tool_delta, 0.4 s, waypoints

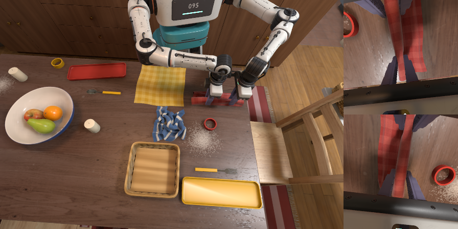R 203 721 428, 0 100 0, -6 0 -100, 32. L 327 721 421, 0 100 0, 6 0 100, 18. Base. Camera 754, 2 90 43, 100 -2 0

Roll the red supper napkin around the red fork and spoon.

R500508513500500500497 L500491513500500500497 B500500500
